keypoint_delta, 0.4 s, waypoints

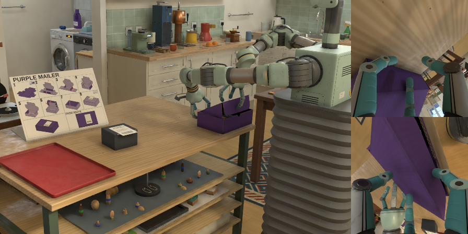R 283 559 2077, -24 94 23, -26 16 -95, 80, tips 0 -48 147, 53 31 146, -30 17 146. L 140 640 2141, 27 87 41, -53 -22 82, 60, tips 0 38 147, 33 -19 146, -33 -18 147. Base. Camera 1587, 1 30 95, 100 -3 0

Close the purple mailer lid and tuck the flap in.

R494501506499504483507497511t500500500i494495501m500500500 L501501500499498503502501495t500500500i500500500m498492500
